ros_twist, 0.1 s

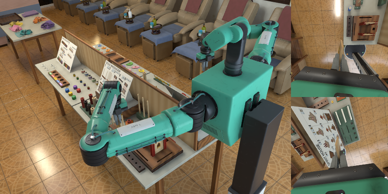R 455 -355 1317, 0 -1 -100, -30 -95 1, 5. L 452 371 1310, 0 -1 -100, -29 -96 1, 6. Base. Camera -439 913 2166, 63 -52 -57, -67 -74 -7

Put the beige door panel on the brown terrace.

right_twist: {linear: {x: 0.003, y: -0.012, z: -0.004}, angular: {x: 0.00, y: 0.00, z: 0.00}}
right_gripper: {position: 0.000}
left_twist: {linear: {x: 0.003, y: -0.012, z: 0.002}, angular: {x: 0.00, y: 0.00, z: 0.00}}
left_gripper: {position: 0.000}
cmd_vel: {linear: {x: 0.003, y: -0.001}, angular: {z: 0.01}}
